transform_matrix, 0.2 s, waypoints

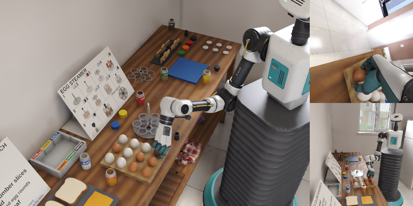R 524 -197 41, 37 -17 -91, 43 90 1, 33, tips 15 14 124, 15 80 125, 6 43 74, -10 40 66, -21 39 60. Base. Camera 1077 674 1268, -39 -63 -67, -85 53 -1
matrix: -0.823 0.431 0.370 0.524 0.395 0.902 -0.171 -0.197 -0.408 0.005 -0.913 0.041; gripper: 0.033; thumb: 0.015 0.014 0.124; index: 0.015 0.080 0.125; middle: 0.006 0.043 0.074; ring: -0.010 0.040 0.066; little: -0.021 0.039 0.060
base: 0.000 0.000 0.000

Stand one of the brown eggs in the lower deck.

matrix: -0.822 0.439 0.363 0.524 0.401 0.899 -0.179 -0.197 -0.404 -0.002 -0.915 0.041; gripper: 0.020; thumb: 0.015 0.022 0.124; index: 0.015 0.070 0.125; ring: -0.010 0.040 0.065; little: -0.021 0.039 0.059
base: 0.000 0.000 0.001
